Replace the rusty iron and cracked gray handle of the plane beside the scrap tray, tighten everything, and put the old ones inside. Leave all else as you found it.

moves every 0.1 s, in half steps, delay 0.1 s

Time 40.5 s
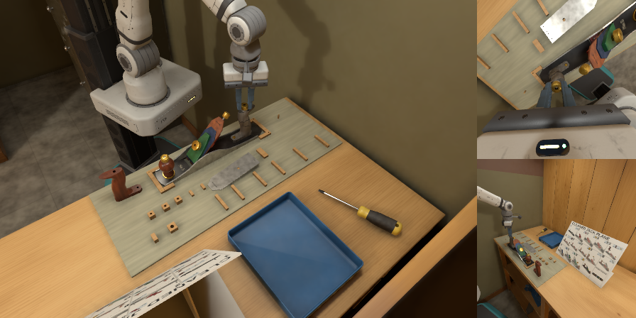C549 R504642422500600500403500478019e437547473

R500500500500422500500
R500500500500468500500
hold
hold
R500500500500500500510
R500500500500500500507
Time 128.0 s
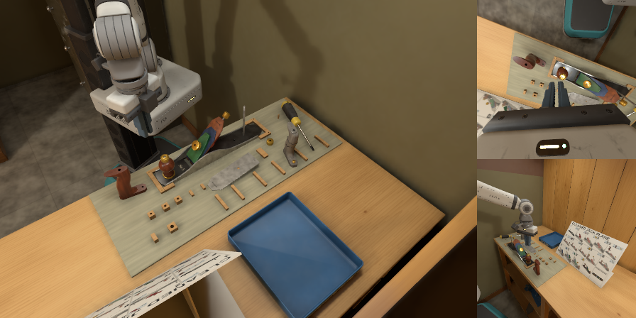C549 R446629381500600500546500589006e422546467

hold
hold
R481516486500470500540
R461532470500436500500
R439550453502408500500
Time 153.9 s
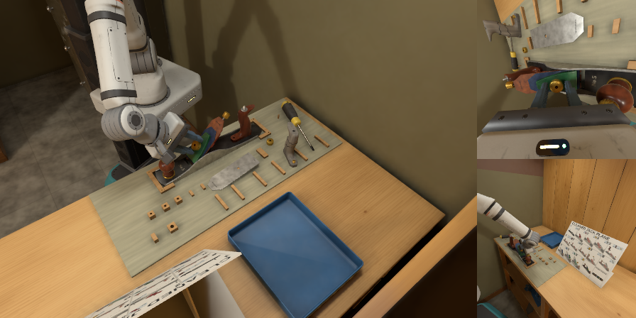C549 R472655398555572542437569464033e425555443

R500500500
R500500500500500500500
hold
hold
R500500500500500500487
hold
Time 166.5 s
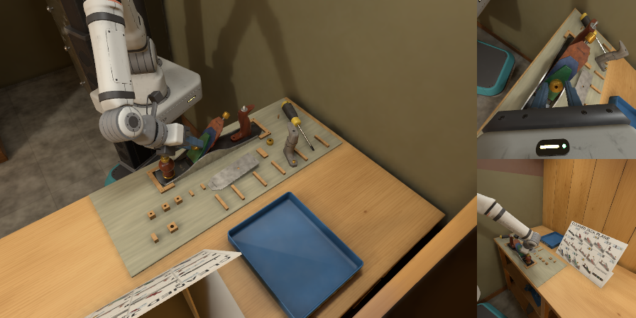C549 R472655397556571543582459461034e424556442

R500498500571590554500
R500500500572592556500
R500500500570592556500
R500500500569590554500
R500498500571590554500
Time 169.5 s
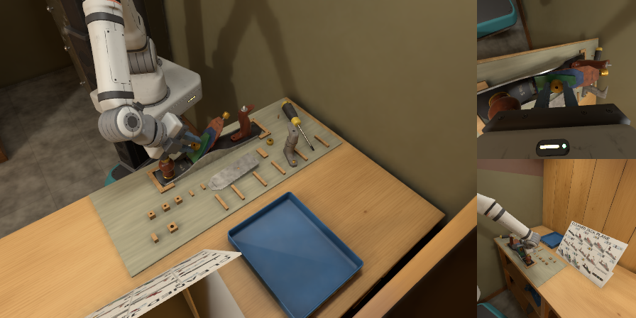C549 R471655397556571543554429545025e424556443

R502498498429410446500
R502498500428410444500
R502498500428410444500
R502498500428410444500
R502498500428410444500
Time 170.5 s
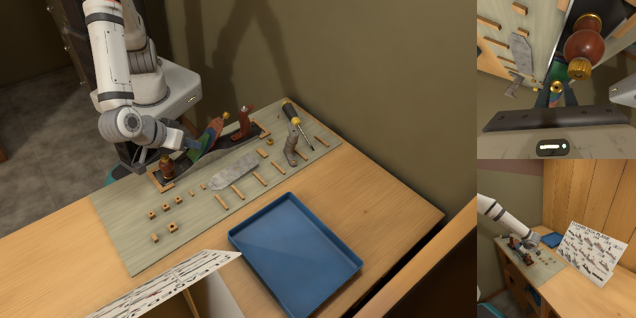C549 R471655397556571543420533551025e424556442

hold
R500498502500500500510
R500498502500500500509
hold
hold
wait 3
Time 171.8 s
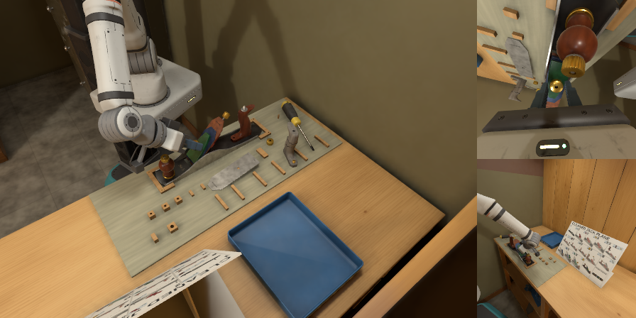C549 R471655397556571543427519566034e424556443

R500500500571588554500
R500500500571590554500
R500500500571590554500
R500498500571590554500
R500498500573590553500
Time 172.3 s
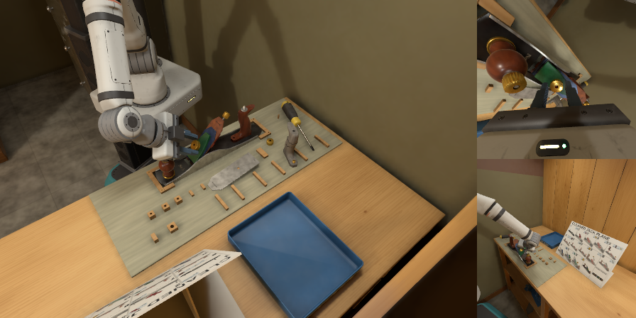C549 R471655397556571543502447585034e424555443

R500500500573590553500
R500500500571590554500
R500500500571590554500
R500500500571590554500
R500500500573590553500
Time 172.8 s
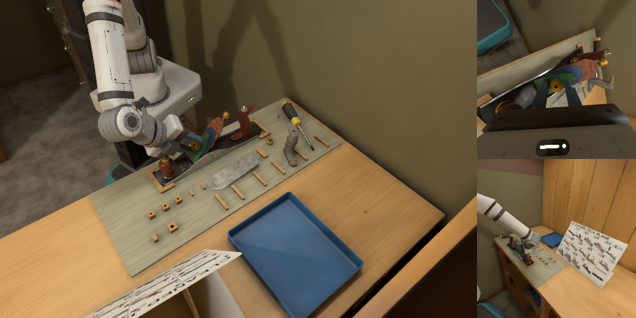C549 R472655397557570543575434509034e424555443

R500500500571590554500
R500500500572590556500
R500500500571588554500
R500498500573590553500
R500500500571590554500
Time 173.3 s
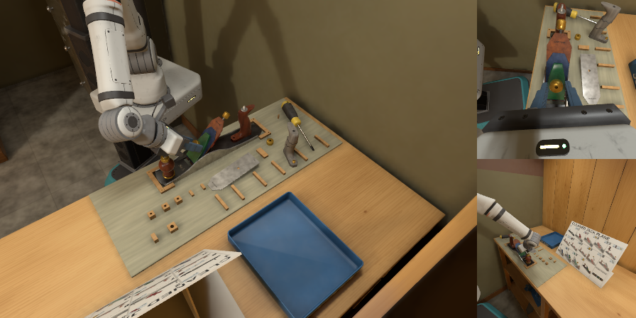C549 R472655397556570543564496423034e424556442

R500500500571590554500
R500500500571590554500
R500498500571590554500
R500498500567584552500
R500500500543554534500
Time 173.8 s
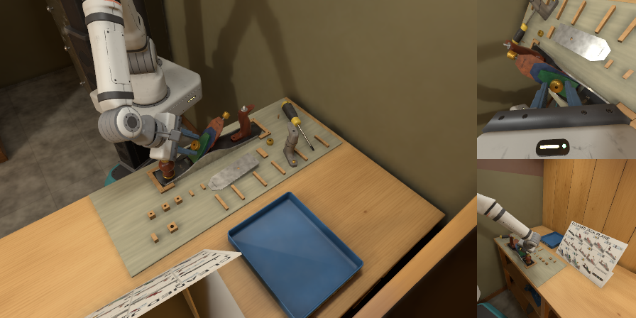C549 R472654397556570543481562424034e424556442

R500500500517522512500
R500500500502504502500
hold
R500500500500500500500
hold
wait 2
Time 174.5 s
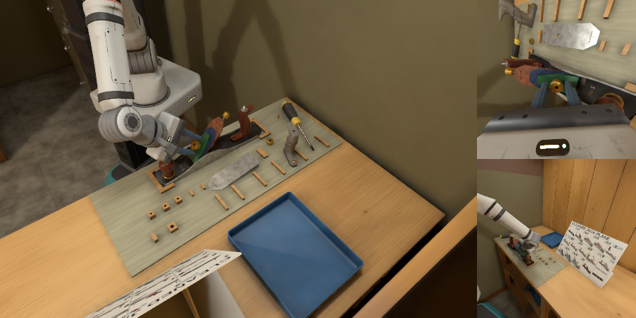C549 R472655397556570543462568438034e424556442

hold
hold
R500500500500500500494
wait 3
R500500500500500500494
hold
hold
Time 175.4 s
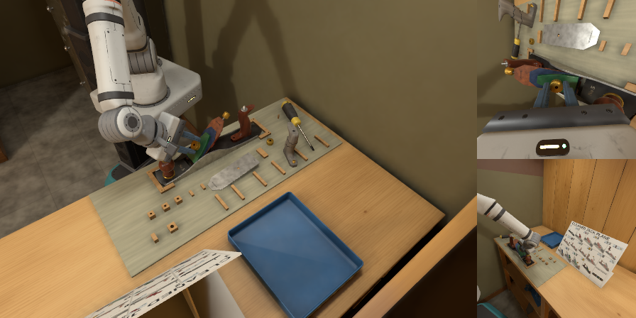C549 R472655397556570543462568438026e424556442

hold
R500500502485480489494
R500500502459448468500
R500500500437422452500
R500500500429412446500
R500500500429410446500
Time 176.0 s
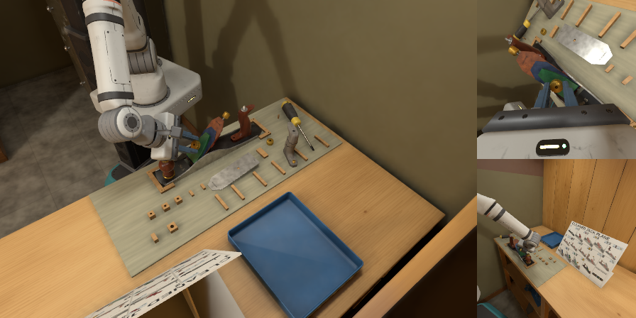C549 R472655397557570543506548413025e424556442

R500500500429410446494
R500500500429410446500
R500500500429410446500
R500500500428410444500
R500500500428410444500
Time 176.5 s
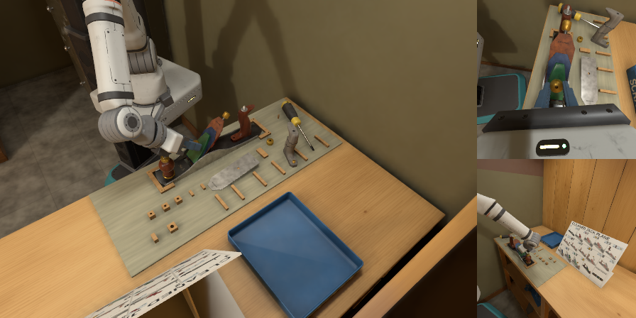C549 R471655397556570543577474441024e424556442

R500500500427410447500
R500500500427410447500
R500500500429410446500
R500500500429410446500
R500500500429410446500
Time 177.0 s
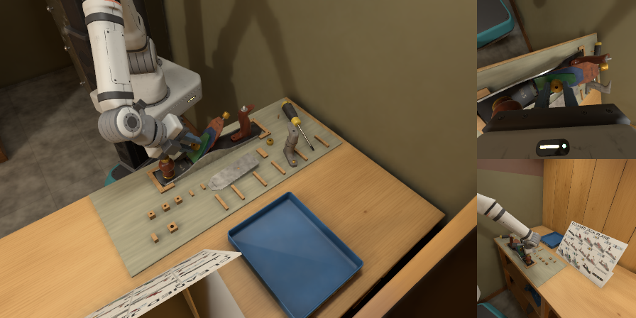C549 R471655397556570543561429536024e424556442

R500500500429410446500
R500500500429410446500
R500500500427410445500
R500500500427410445500
R500500500429410446500
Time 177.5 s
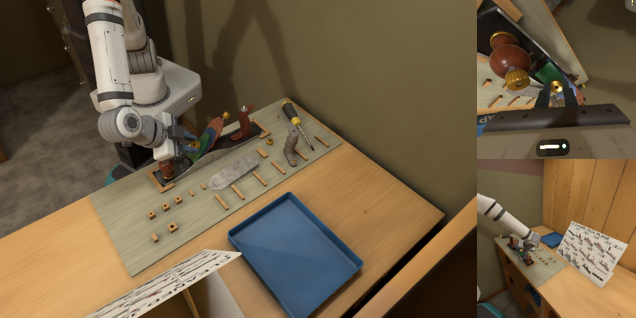C549 R471655397557570543476464590024e424556442

R500500500429410446500
R500500500429410446500
R500498500442430457500
R498496498470462477500
R496494498
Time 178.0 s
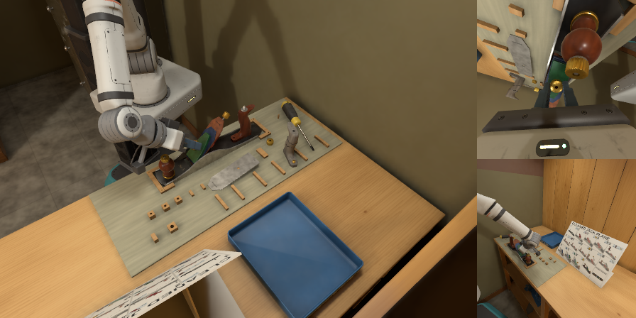C549 R471655397556571543420532552024e424556442

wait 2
R500500500
hold
R493492493496498500500
R482476482490496505500
R480470456477488512500
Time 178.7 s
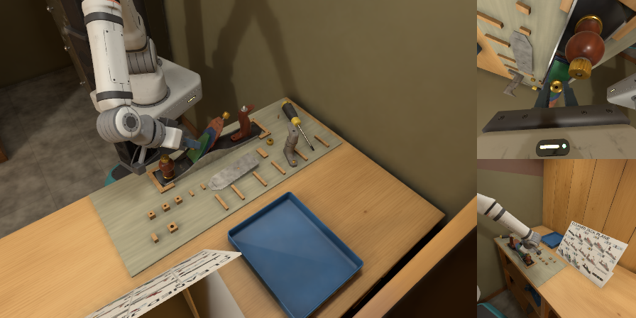C549 R471654396556571543420534549024e424555443

R491478423460476524500
R510498397449466533500
R526518387449464535500
R532540393453464537500
R535556402455462538500
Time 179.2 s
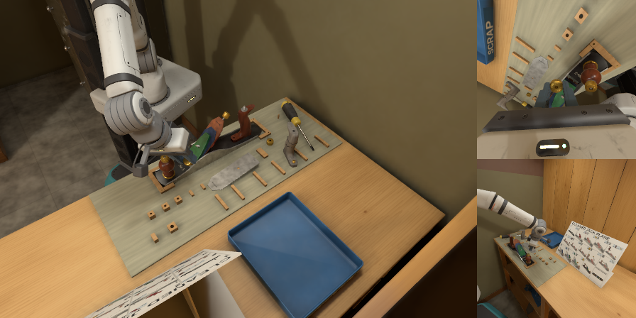C549 R470651377531591526406527520024e429557441

R531562425461464536500
R522558454469472529500
R510550479480482520500
R503542494
R500530500
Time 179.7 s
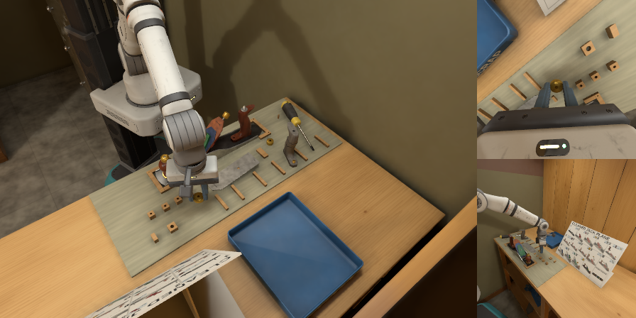C549 R476665360501600501401501489024e441564434

R498514500500500500500
hold
hold
R500502500500500500530
hold
hold
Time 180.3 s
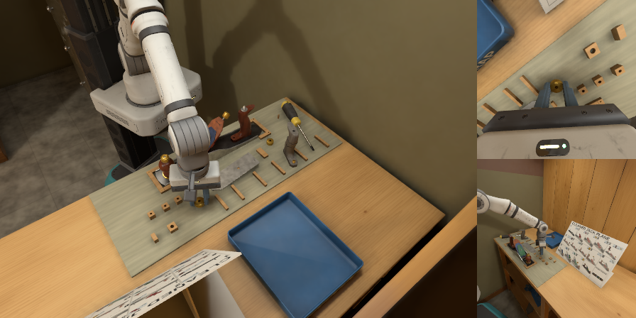C549 R476668360500600500401500488024e442565433

hold
hold
hold
R500496500
R500478500502504500500
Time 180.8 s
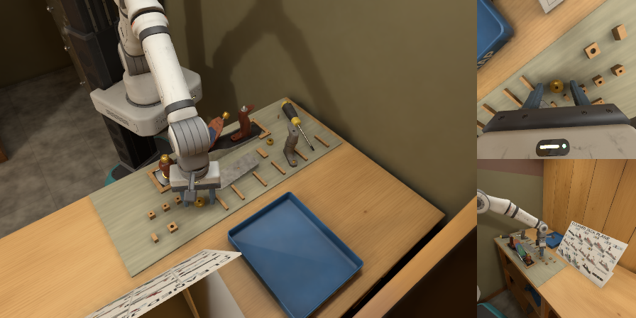C549 R476669360500600500401500488054e442565433

R500460502502514498500
R499454506507548493500
R497460512515584489500
R498468516521604488500
R498472522523610490500
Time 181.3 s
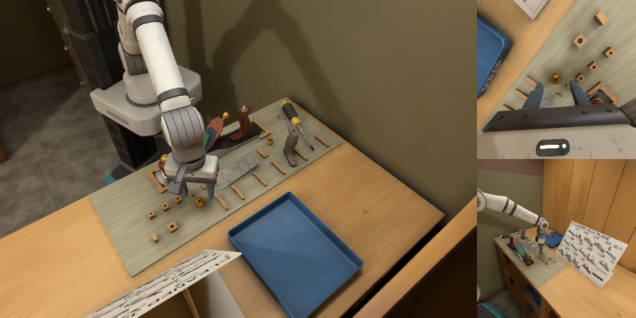C549 R476660361505600505402504520054e439563435

R497474528526610494500
R495476533530608497500
R495482535534606499500
R497484536536606501500
R496486539539604504500
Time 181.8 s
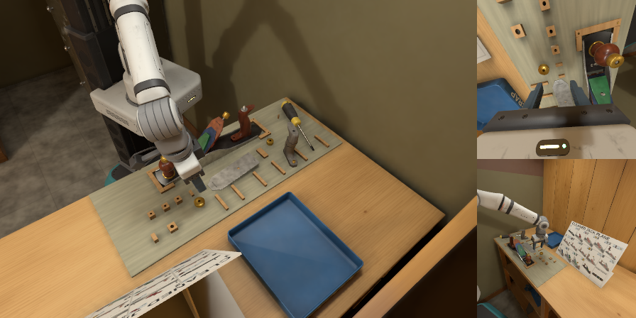C549 R475654368520597516460493592054e434560438

R496488541541604508500
R496492541545602510500
R496494541547602512500
R496496541549600513500
R496496543552598515500
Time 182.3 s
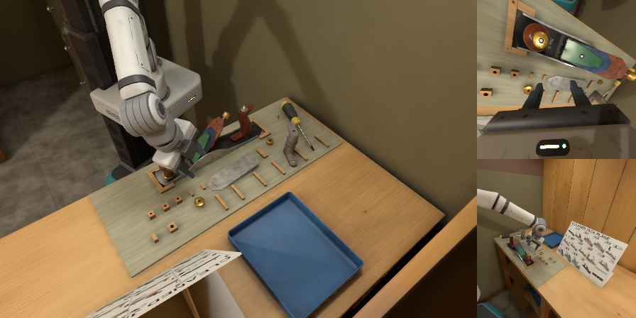C549 R474652378533591526548460578054e430557442

R496500543556594517500
R496502541558594519500
R496502539560592520500
R496502541562590522500
R496506539567586526500
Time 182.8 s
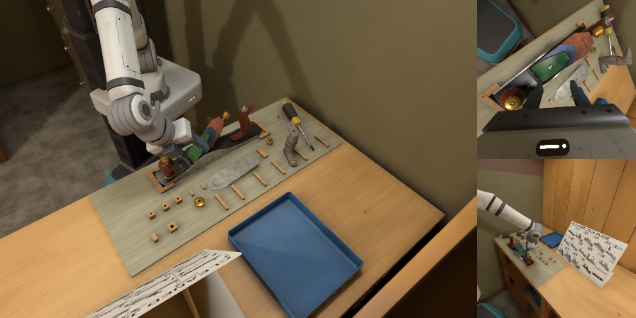C549 R473652389546582535588454493054e427555444

R495510537569582526500
R497510530561570524500
R496508522550556519500
R499504512529532511500
R498502504511512505500
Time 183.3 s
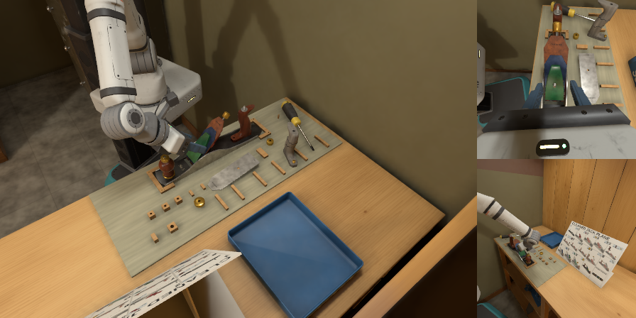C549 R472654397555571543565495424054e425555444

R500500500
R500500500500500500500
R502502500
R507508505
R513516513
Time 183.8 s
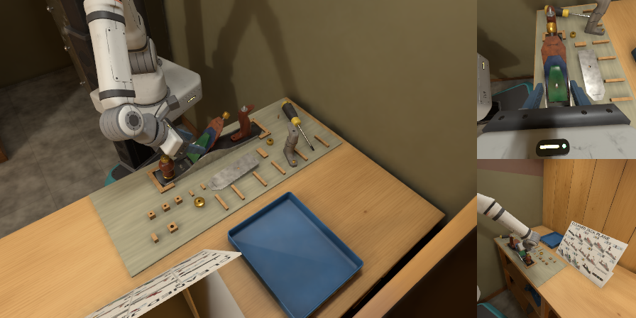C549 R472654398556570543560501420054e425555443

R513518513
R511514509
hold
R502502502
hold
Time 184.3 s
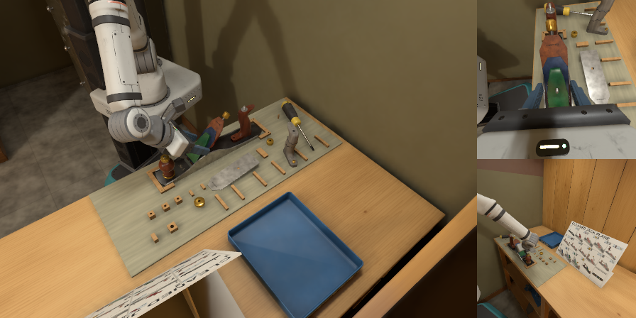C549 R475657400556570543560501420054e426556443

hold
R500500500500500500493
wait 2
R500498500500500500493
R500498500500500500493
R500500500500500500493
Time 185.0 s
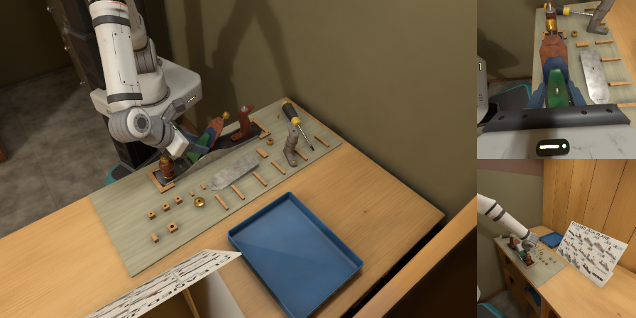C549 R475658400556570543560501420044e426556443

R500500502500500500493
hold
R493490495
R481474486
R468450477494496501500
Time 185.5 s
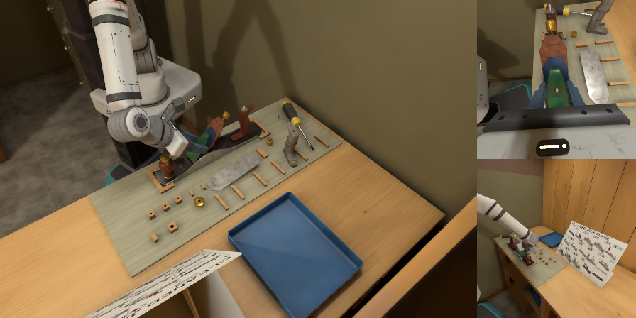C549 R474656399556570543560501420041e426556443

R459428474482486504500
R451420468469476507500
R434424456457464510500
R418452441453456514500
R409494430453452516500
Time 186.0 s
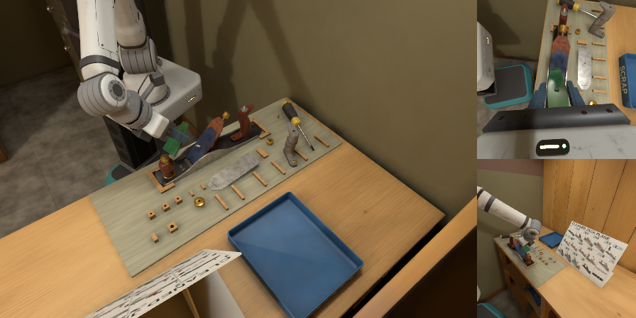C549 R461639391545583534575486435041e422551451

R411536428456450518500
R415566432458448520500
R426584439460446524500
R436598444462442528500
R451594452466444527500
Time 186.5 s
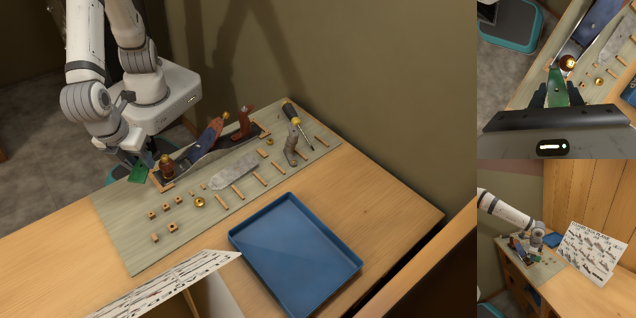C549 R440652374518597515597485481041e420553448

R467582467472452525500
R482562482482466518500
R493548493491484509500
R500530498
R500514500
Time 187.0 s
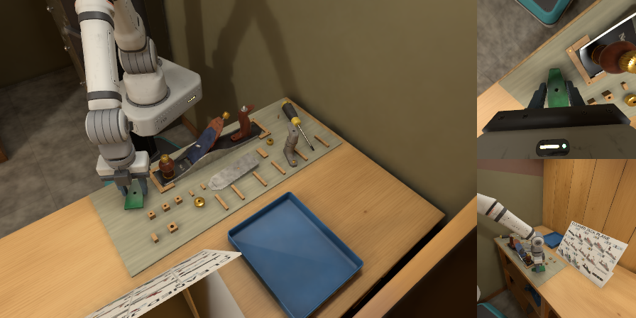C549 R434670367500600501599500512040e422556441

hold
hold
R500502502500500500517
hold
hold
hold
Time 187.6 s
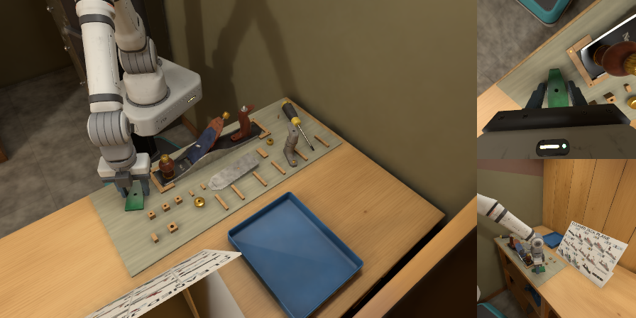C549 R434671368500600500599500512051e423557440

hold
hold
R500486500502502500500
R502462500504506496500
R515436511511522487500
R537420531524544476500
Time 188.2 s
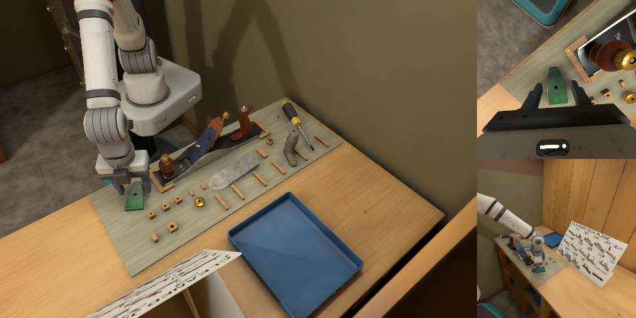C549 R434666368502600502600498509057e422556441

R563420552535560471500
R583430567541564470500
R593446576544562476500
R598460581544558480500
R600478583548554481500
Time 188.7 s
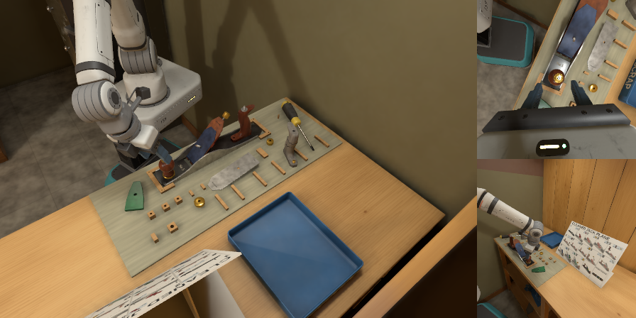C549 R453649383531592524588483455057e421552448

R602498583552552481500
R591516570551544483500
R571530552545534486500
R545528532531522491500
R521518514516510495500
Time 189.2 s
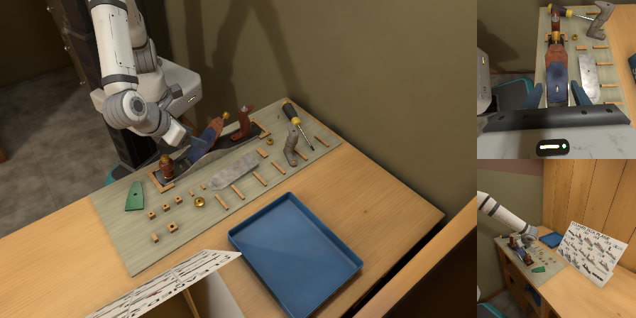C549 R474651399554573542562498422057e425553448

hold
hold
hold
R507508505
R511514511
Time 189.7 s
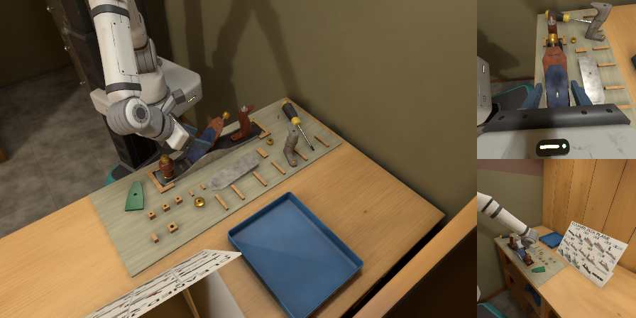C549 R476652400556570543561500420057e425554446

R513516511
R509512507
R504508504
R502502502
hold
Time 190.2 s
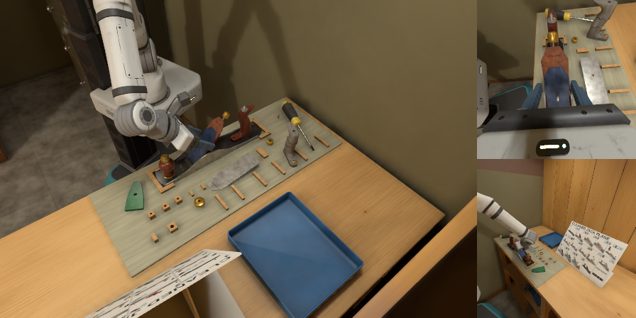C549 R478655402556570543561500421057e427554445

hold
R500500500500500500493
hold
hold
R500500500500500500493
hold
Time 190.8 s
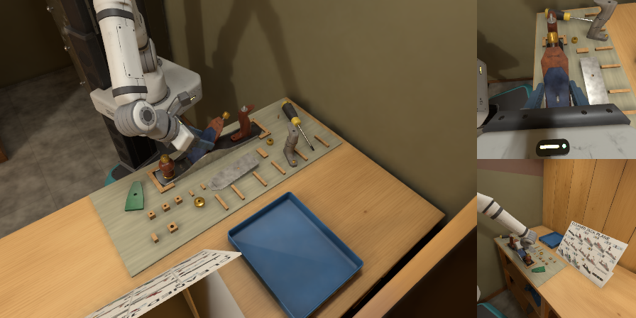C549 R478655402556570543561500421049e427554445

R500500500500500500493
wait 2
R493492495500500500504
R481476486
R472456481498498500500
R470438479494496499500
R468422477486488497500
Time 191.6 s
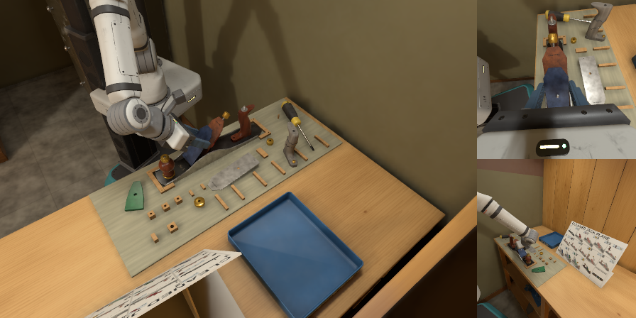C549 R475651400556570543561500421048e425554447

R461408468478478496500
R453414452468466499500
R445434433458456500500
R440468415452446500500
R437500405450440503500
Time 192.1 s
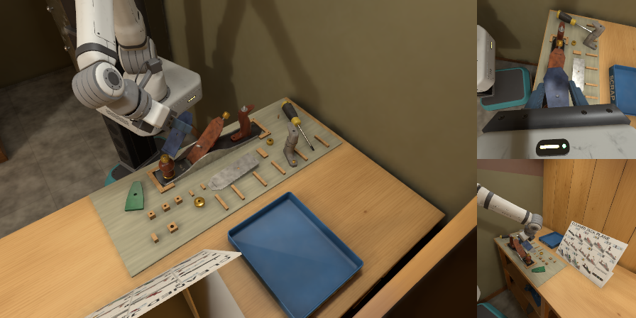C549 R464631390548579537577482439048e421551452

R441528403450438507500
R443548405453438510500
R447560409455436512500
R452570412459436514500
R454576416465438517500
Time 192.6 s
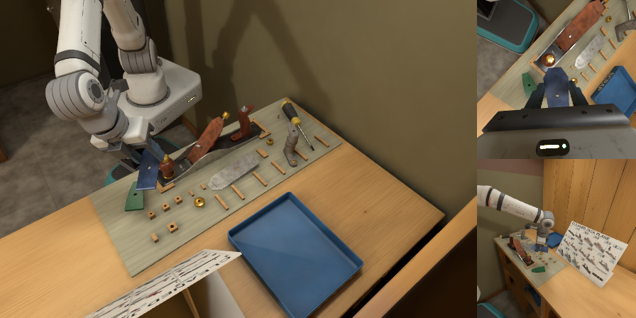C549 R449637366527594522596473498049e421556441

R456580420470442519500
R461584423474446519500
R463588429478452518500
R469582443483462516500
R476568460487474511500
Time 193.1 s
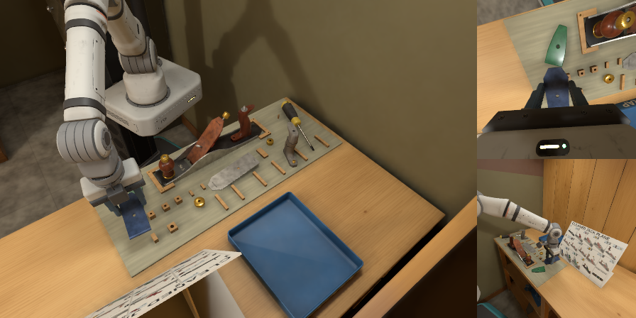C549 R438657346506600506587492549048e423565427

R486552479493484507500
R495540492
R500528498
hold
R500502502
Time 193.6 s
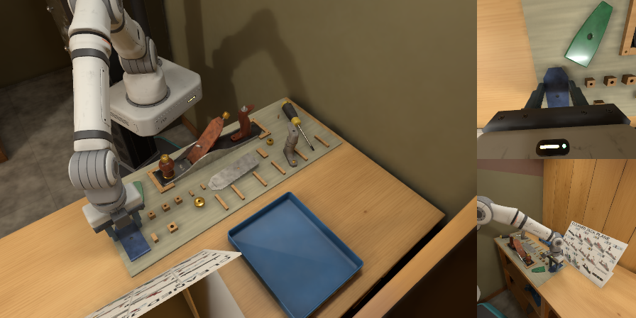C549 R435670340500600501580500560048e424571421

hold
hold
R500500500500500500511
hold
hold
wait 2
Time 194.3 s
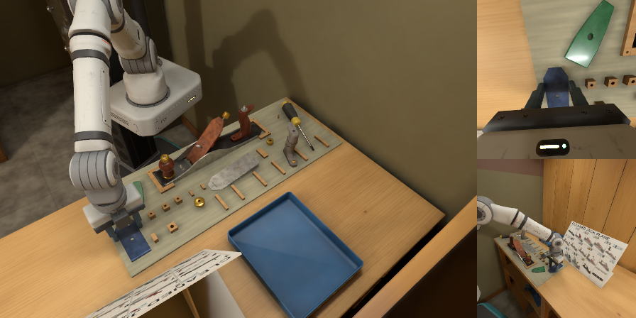C549 R435671340500600501580500560049e424571421

hold
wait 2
R500488502500504498500
R502466502502510496500
R518444516509526491500
R544436540518550482500
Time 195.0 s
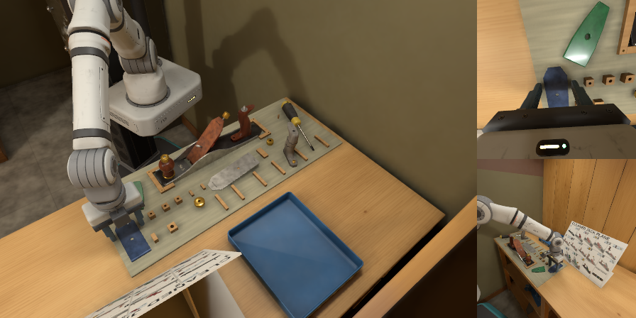C549 R435668340501600501582498558060e424570422

R566440564526566477500
R576446577530568479500
R580454585533564483500
R583460589535562485500
R581466591537558488500
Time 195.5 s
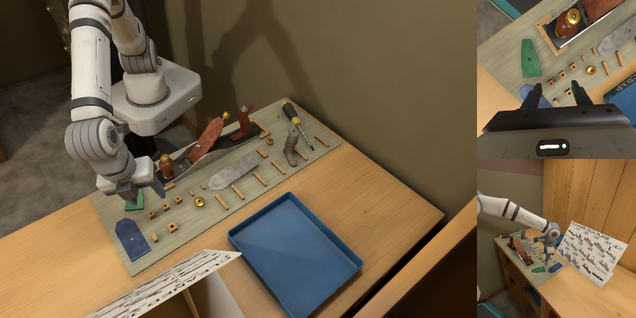C549 R451654356521596516597478508060e424563431

R581470593537556488500
R577476597539556490500
R572482604543554492500
R564492606548552494500
R556502609550552495500
